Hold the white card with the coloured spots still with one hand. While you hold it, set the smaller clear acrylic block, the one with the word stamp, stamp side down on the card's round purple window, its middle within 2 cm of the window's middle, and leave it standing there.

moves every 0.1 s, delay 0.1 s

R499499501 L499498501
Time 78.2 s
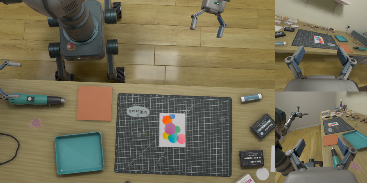C584 R402769294599512496494516401096e331822345 L568776337476514404405475520096e525805433

Re489494502
Re471484506
Re461476508
Re461472507
Re463470506
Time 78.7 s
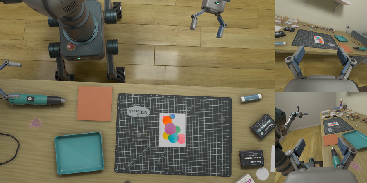C584 R403769294599513496494516402096e320816347 L568776337476514404405475520096e525805433

R499498501e466468506
Re469466505
Re472465504
Re476466502
R499499501e482472501
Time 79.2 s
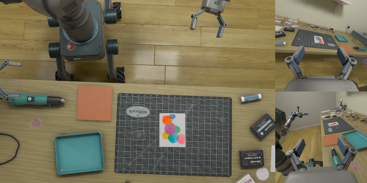C584 R403769294599513496494517402096e302798350 L568776337476514404405475520096e525805433

R499499501499500500500e491485500
Re498496500
hold
hold
hold
B503502500
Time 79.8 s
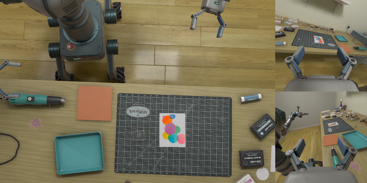C584 R402769294599513496494516401096e297790350 L568776337476514404405475520096e525805433

B513507500
B527514500
B539521500
B546525501
B548526501
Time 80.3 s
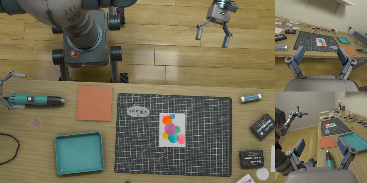C584 R409769281599512496494516402096e303790340 L574775325476514404405475520096e531805423

B544524500
B536519500
B524512500
B510504500
hold
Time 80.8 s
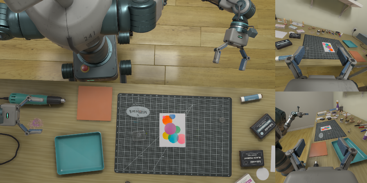C584 R423769262599513496494516402096e316790320 L588777306476514404405474520096e544805403

hold
hold
hold
hold
hold
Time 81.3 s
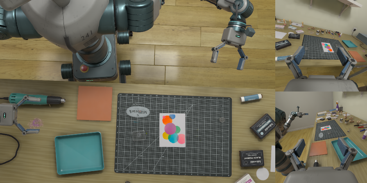C584 R421769263599512496494516401096e316790320 L586776307476514404405475520096e543805402

hold
hold
R499499501
R501499501500500501472 L498499500501500500460
R510502498499499504500 L495501495504499498460
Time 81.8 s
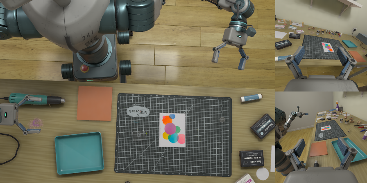C584 R421769263599513496494516401096e316790319 L586776307476514404405475520096e544805402

R521505495498498508500 L490504488507499497460
R533509492498497511500 L485507481510498496460
R542511490498497512500 L482510476511498496460
R546512489497498512500 L480511474511498496460
R546513489497498512500 L481511474510498496500
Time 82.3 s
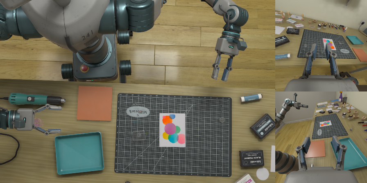C584 R438774259596529501497512401068e324790302 L579780297480531407403478514019e547800405

R546514489497498512500 L482512474510498496500
R546514490497498512500 L482512474511498496500
R545514490498498512500 L482513473511498496500
R544515490498498512500 L483514472511498496500
R544516490497498513500 L484515472511498496500
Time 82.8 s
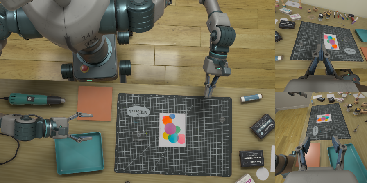C584 R463782252587550504500508400068e346790278 L570788282486551415402483506000e560789402

R544517490497497513500 L484516472511497495500
R544519490497497512500 L483517472511497495500
R543520490497498512500 L481518472510498496500
R541522491497498512500 L479520476510498496500e531476456
R539524492497498512500 L478522480511498496500
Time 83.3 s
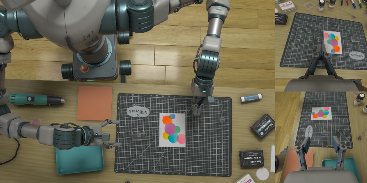C584 R487794246572569505504503400068e373785264 L561799266494568427400491500000e578778385

R533525493497498512500 L480522486511498496500
R526524495497498511500 L484519492511498496500
R517521497497498509500 L488516498509498496500
R509517499498498508500 L491511502507499497500
R503511500499499505500 L493506505505499498500
